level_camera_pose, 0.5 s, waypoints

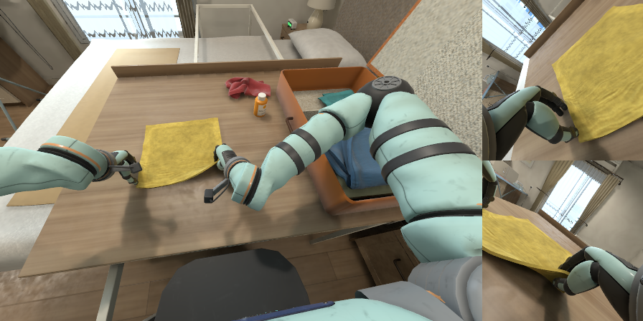R -55 406 259, -29 92 27, -23 -34 91, 1, tips 13 34 104, 18 47 106, 3 48 105. L -289 410 216, 4 100 -8, 39 -9 -92, 33, tips 13 -16 105, 18 -63 105, 4 -61 105. Base. Head -9 46. Camera 430, 2 83 55, 100 -3 0
R486601315471592527477466591001t500500500i500500500m500500500 L428603304504600492539491408033t500500500i500500500m500500500 B500500500 E500500

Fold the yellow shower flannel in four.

R486601315471592527477466591000t501513495i499489496m500495498 L422601303509599493511492401039t500502500i500499500m500497500
